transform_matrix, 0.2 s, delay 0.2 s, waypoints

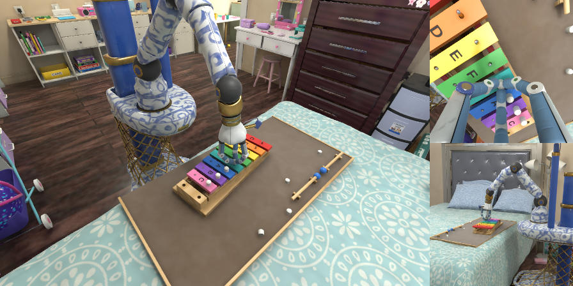R 548 25 99, 16 4 -99, 58 -81 6, 8, tips 0 -13 144, 10 5 143, -10 6 143. Base. Camera 872 -377 597, -56 53 -64, 68 74 1
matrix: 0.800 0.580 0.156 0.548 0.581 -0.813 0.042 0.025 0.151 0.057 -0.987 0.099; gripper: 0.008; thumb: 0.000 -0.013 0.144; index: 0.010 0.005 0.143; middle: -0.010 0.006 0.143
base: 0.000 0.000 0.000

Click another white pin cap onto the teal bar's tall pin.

matrix: 0.795 0.587 0.154 0.547 0.588 -0.808 0.044 0.025 0.150 0.056 -0.987 0.088; gripper: 0.000; thumb: 0.000 0.002 0.135; index: -0.008 -0.005 0.131; middle: 0.006 -0.006 0.131
